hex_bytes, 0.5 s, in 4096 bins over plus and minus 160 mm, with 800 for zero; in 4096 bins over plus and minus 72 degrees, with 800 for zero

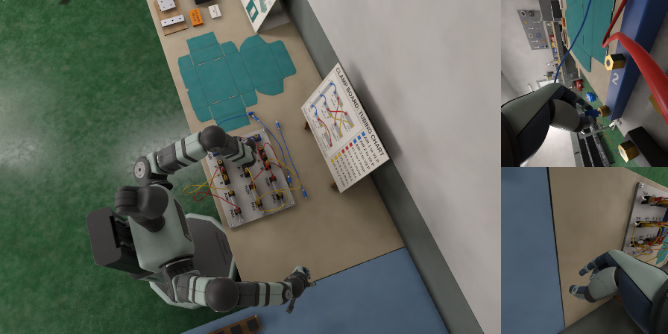R 163 1468 84, 72 67 -14, -43 60 67, 13, tips 13 22 105, 13 58 106, 5 36 62, -8 34 56. L -210 1531 650, -65 73 -22, 38 6 -93, 2, tips 10 -28 104, 15 -48 106, 6 -38 53, -8 -36 47. Base. Camera 2408, -4 94 34, 100 4 0

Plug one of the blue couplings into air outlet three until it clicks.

7FE801800800800800D648008008008008008008008008008008008007137E17175E18929E5D257F59008387D96CE83B7FA81786280181C872800800800
